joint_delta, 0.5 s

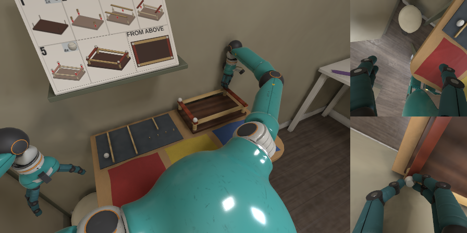R joints 85 89 -50 57 -89 94 61, 530 -609 101, 3 -2 -100, -33 94 -3, 15, tips 0 -16 146, 12 16 147, -12 15 148. L joints 104 114 -55 134 -61 94 -20, 332 329 184, 0 -1 -100, 34 -94 1, 126, tips 0 75 145, 12 -74 147, -12 -74 147. Torso joints 379. Base. Camera -74 147 719, 61 -38 -69, -55 -84 -3

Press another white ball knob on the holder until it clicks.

R502500500498499502499511t500494500i500506500m500507500 L500500500500500500500500 B500500500
